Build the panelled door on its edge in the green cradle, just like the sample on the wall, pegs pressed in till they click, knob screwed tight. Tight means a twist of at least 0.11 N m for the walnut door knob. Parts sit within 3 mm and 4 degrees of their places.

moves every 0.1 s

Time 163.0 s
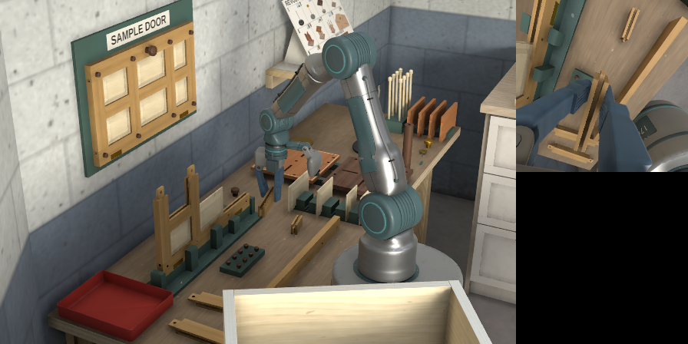C525 R513780796499600500596501471018e558651742

hold
hold
hold
hold
R484495505500502500500
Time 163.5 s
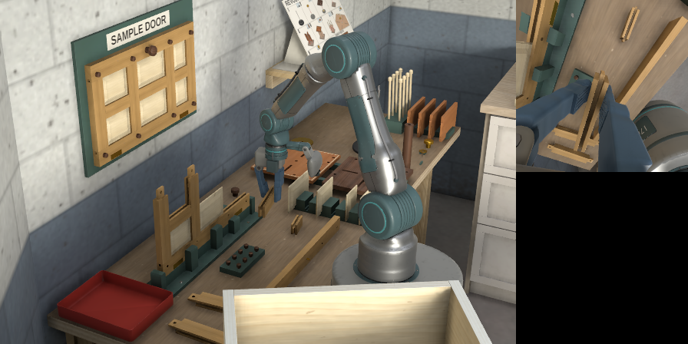C525 R513780796499600500596501470018e558651742

R467490513500505500500
R451487519500507500500
R443485522500508501500
R439483524500509501500
R441484523500509501500
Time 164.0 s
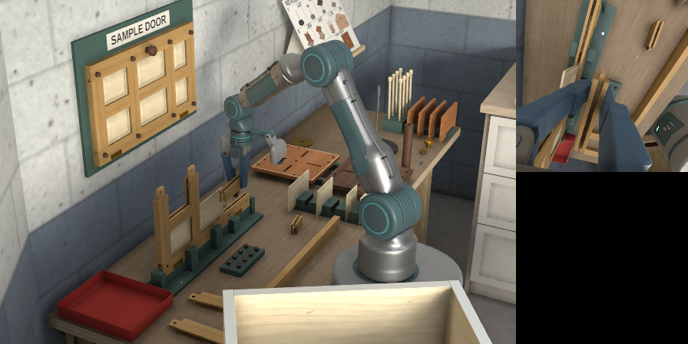C525 R485773808500600500590500457018e545659750

R453492515500507501500
R467501506501504501500
R483507499501502501500
R494508496
R499504496
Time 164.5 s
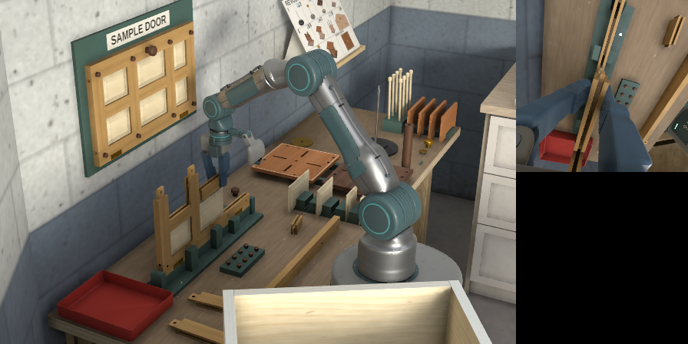C525 R472775810499600500588501452018e536667754

R500500497500500501500
hold
R501499499
hold
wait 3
R500501499
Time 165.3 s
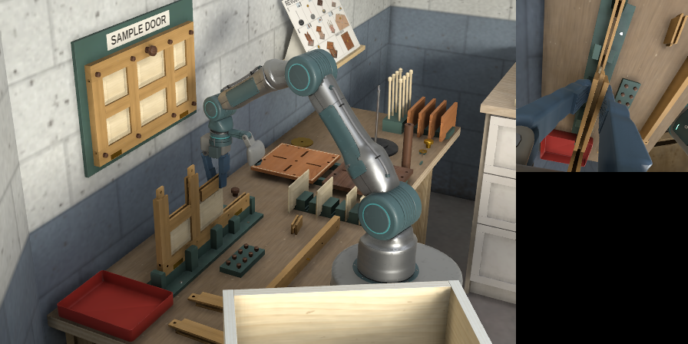C525 R472776810499600500588501452018e536666754

R500504498499500499500
R500506498
R500506498
R499505497
R499504496
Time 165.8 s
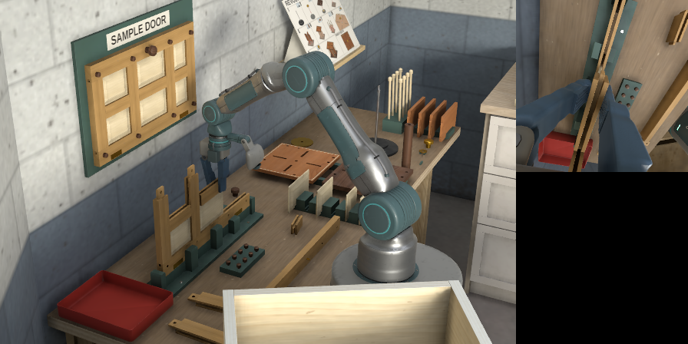C525 R471779809500600499588500452018e534668755

R498502495
R498500494
R498499494
R499500495
hold
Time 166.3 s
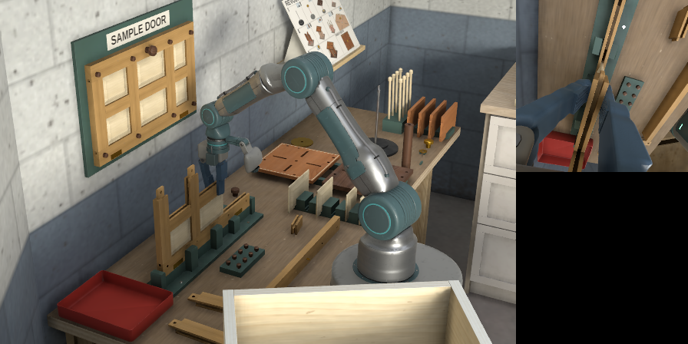C525 R470780807499600499588500452018e533668754

hold
R500499499500499500500
hold
hold
R501499499500500500510
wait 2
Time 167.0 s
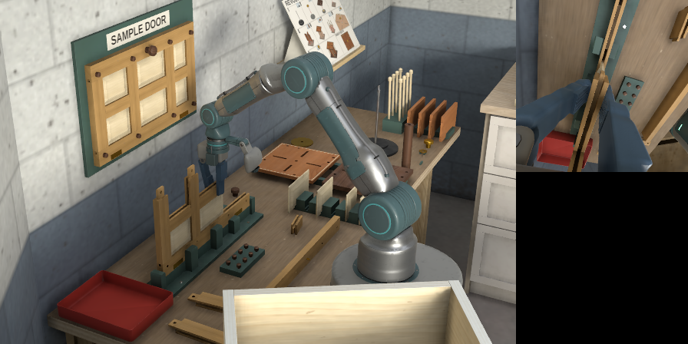C525 R470780807499600499588500453018e533668754

hold
hold
hold
R502490498
R504481497500500500525
R508471492500498500500
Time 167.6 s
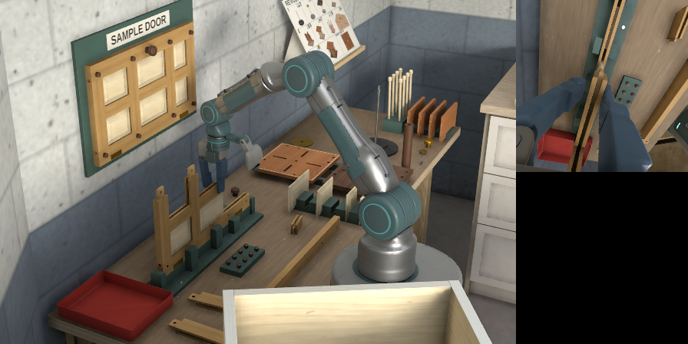C525 R471777807499600499588500453029e535667753

R514468484500494500500
R526474468501487501500
R538485452501481500500
R541493443501478500500
R538497441500476500500
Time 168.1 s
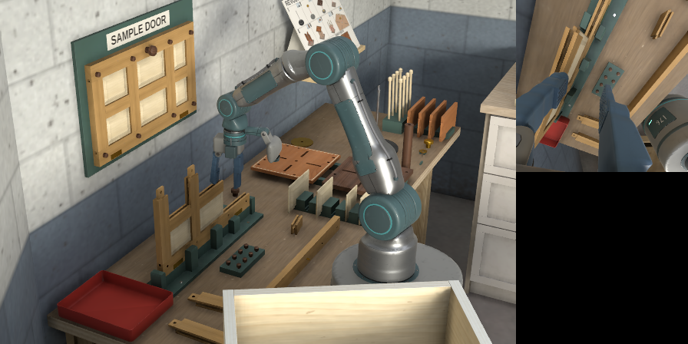C525 R485767788499600500597502477054e550653738

R534502439500474500500
R529507437500472499500
R522513436500470498500
R514519437499468498500
R504526439498466498500
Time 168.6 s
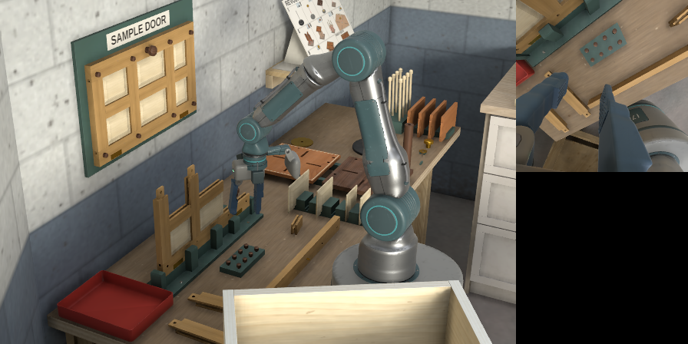C525 R498772756499600501596500529054e562646722

R496531441498465498500
R485536447498466498500
R476540456498467499500
R465543467499470500500
R458544476499473501500
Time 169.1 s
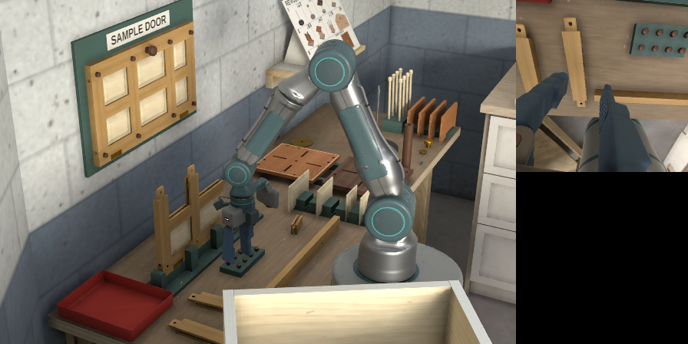C525 R489792731503600501562498578054e543652719

R459542483499478502500
R466538488499483503500
R480528493499490503500
R493517498
R499507500
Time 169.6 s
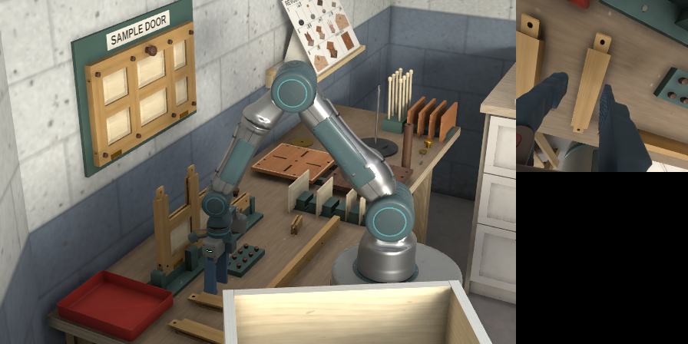C525 R474809726501600500540499592054e523663718

R500502501
hold
R501499500500500500500
R501499500
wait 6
R501499501
hold
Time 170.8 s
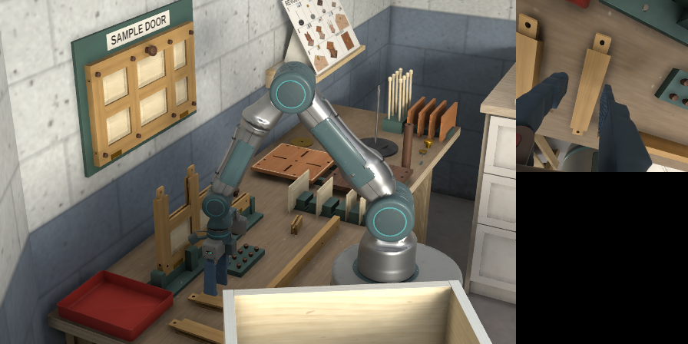C525 R474810726500600500540500592054e523664719

hold
hold
R501503501
R501508502
R501516502
R501521502
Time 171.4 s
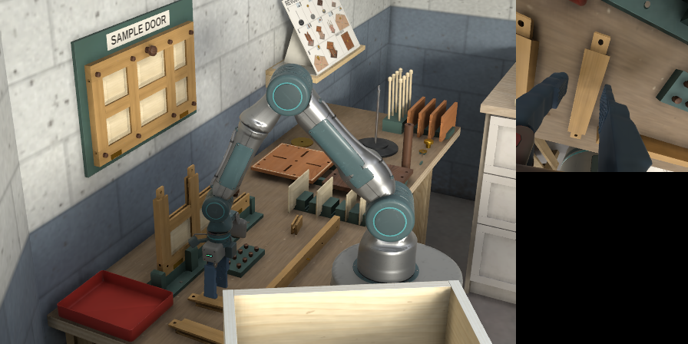C525 R474814726501600500540500592054e520666719

R501524502
R501523501
R501516499
R500509498
hold
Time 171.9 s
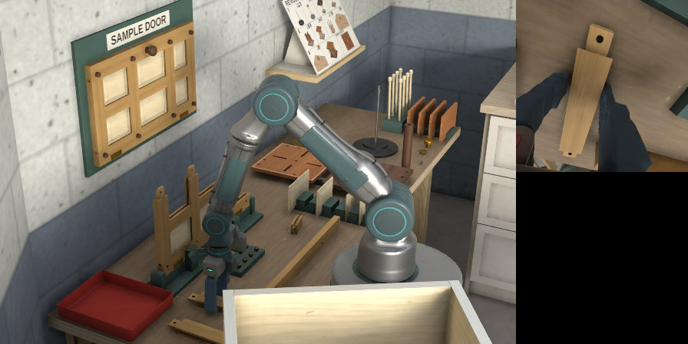C525 R474824726501600500540500592054e513673720

hold
R501499500
R501499500500500500460
R501499500500500500460
R501499500500500501460
R501499500500500501460
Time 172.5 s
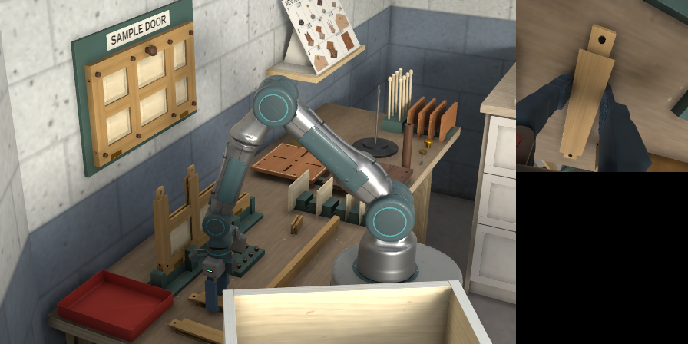C525 R474824726500600500540500592044e513673720

R501499500500500500490
R501499501500500500490
R501499501500500500490
hold
R501499500
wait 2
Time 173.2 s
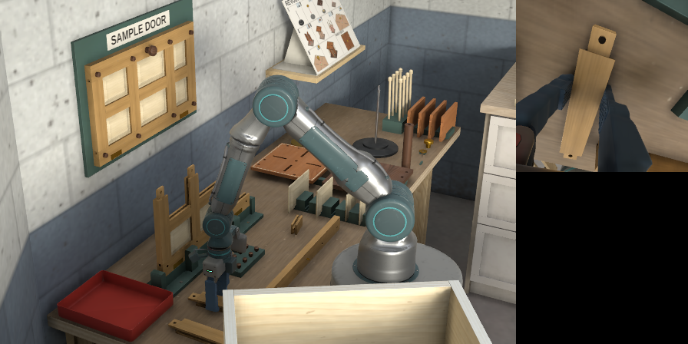C525 R474824726500600500540500592043e513673720

hold
hold
R501487500
R502475500500501500500
R505467501499505500500
R509467502497512498500
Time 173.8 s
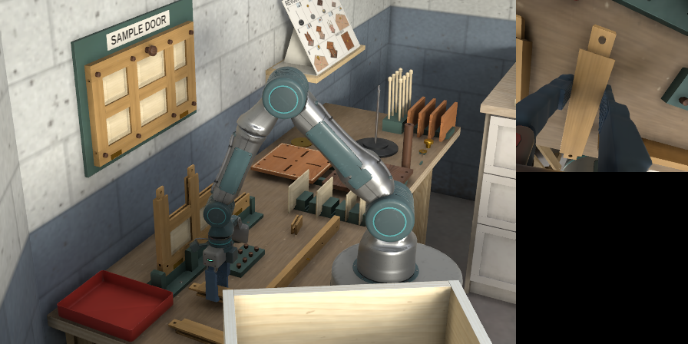C525 R475814726500600500545500589043e519667720

R516474505495523496500
R522483506494533494500
R525488507493538493500
R525488507492538493500
R524488507492538494500
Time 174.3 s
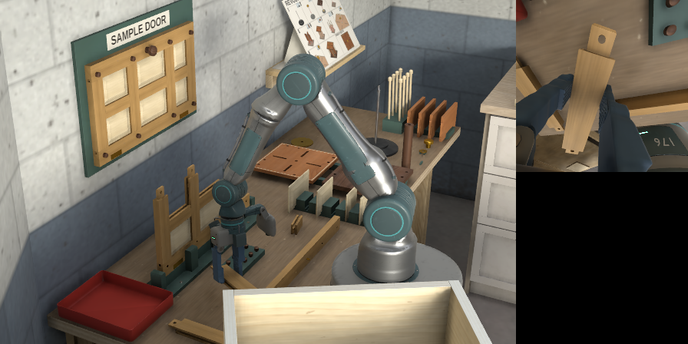C525 R486806730505599485589502546044e528661725

R523488508492538494500
R521487509492537493500
R519487511491537493500
R516487512491537494500
R515487513490537494500
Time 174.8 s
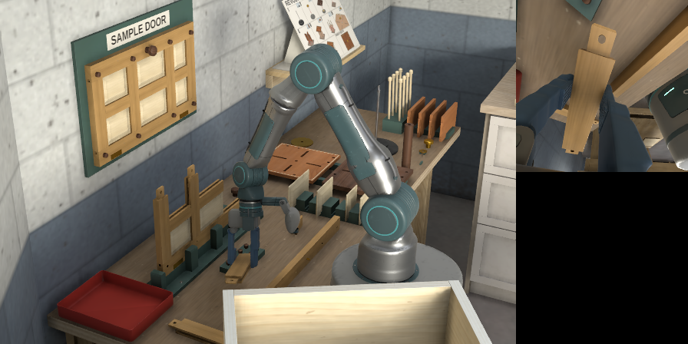C525 R496800735499595468597493477044e537657733

R513487514490537494500
R511486516490538494500
R511486516490537495500
R510486517489537495500
R508486518488537495500
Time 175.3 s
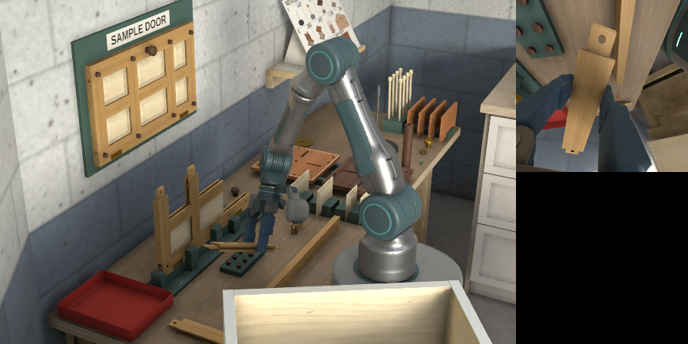C525 R502793744481588456559474423044e548654741

R507486519487536495500
R505486520487536496500
R504485520486536496500
R503485521485536497500
R502485522485535498500
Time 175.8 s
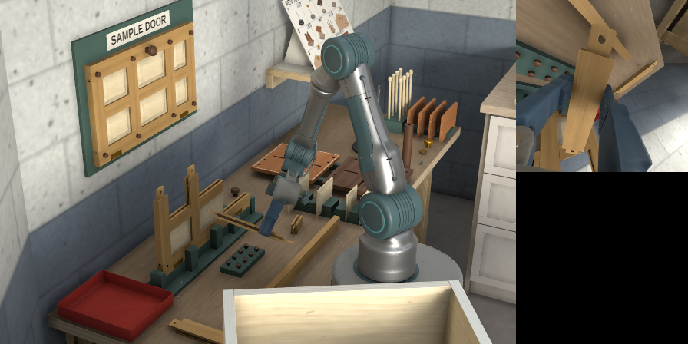C525 R504787754459579454504452413044e558653747

R502485523484535498500
R501485524483535499500
R500485525482534500500
R498485526481534500500
R497484527480533501500
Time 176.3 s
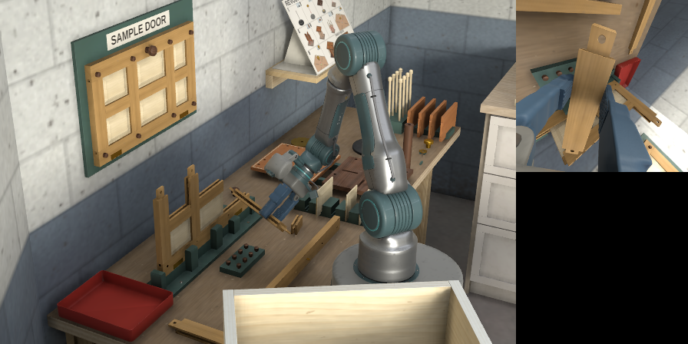C525 R504779769432565467452426453044e566653751

R496484528480533502500
R495484529479532504500
R495484530478531505500
R494483531477531507500
R493482532476530508500
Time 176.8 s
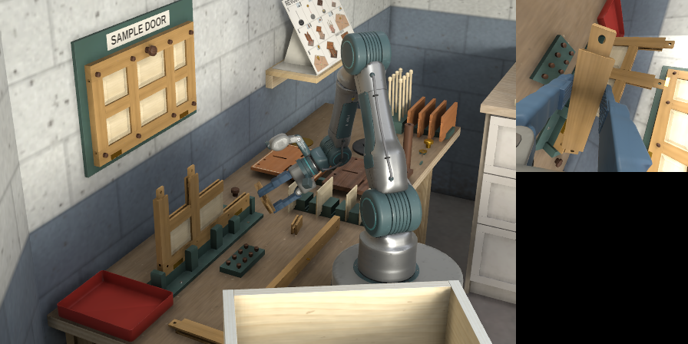C525 R501771786413548488450415518044e570654755

R491483532476529509500
R489483534475527510500
R488483534474526512500
R487483535474525514500
R485483536474524516500
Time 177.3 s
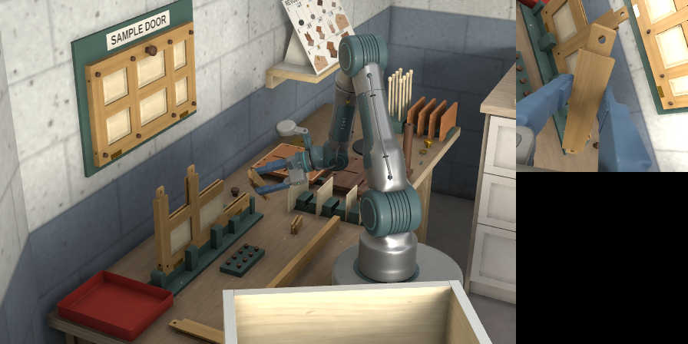C525 R495762805405529513490432572044e569657760

R483483536474523517500
R481484536473521519500
R478484536474519521500
R477484537474518522500
R477486534475517522500
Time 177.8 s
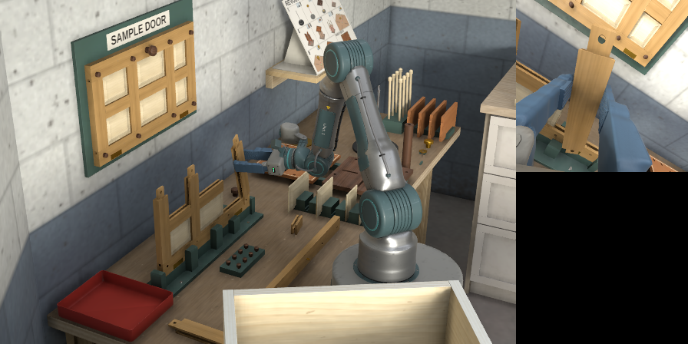C525 R484755825408506539537480591044e560663766

R479493523481513518500
R482502510489508512500
R487506500495504506500
R492506495
R497503495
